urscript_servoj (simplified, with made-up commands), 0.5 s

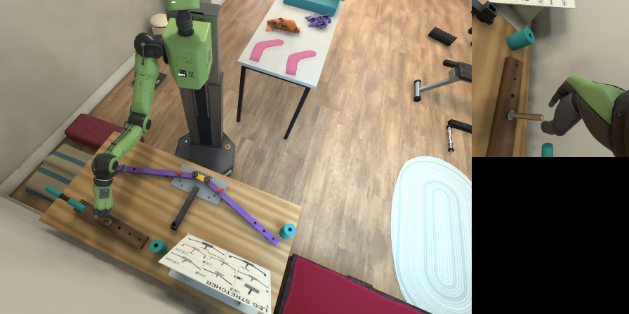R joints 42 7 72 -64 -45, 731 -265 188, 30 -53 -79, 86 50 0, 21, tips 15 22 124, 15 72 125, 7 44 74, -10 40 66. Torso joints 712. Base. Camera 923 276 1139, -48 -1 -88, -11 99 5
servoj([0.7292, 0.1215, 1.2614, -1.1135, -0.7921])
rq_move(200)
set_thumb([0.015, 0.022, 0.124])
set_index([0.015, 0.072, 0.125])
set_middle([0.007, 0.044, 0.074])
set_ring([-0.010, 0.040, 0.066])
set_torso([0.712])
set_base([0.000, 0.000, 0.0000])

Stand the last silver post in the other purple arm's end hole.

servoj([0.7414, 0.1247, 1.1748, -1.0326, -0.7992])
set_middle([0.006, 0.043, 0.074])
set_base([0.000, 0.000, -0.0002])
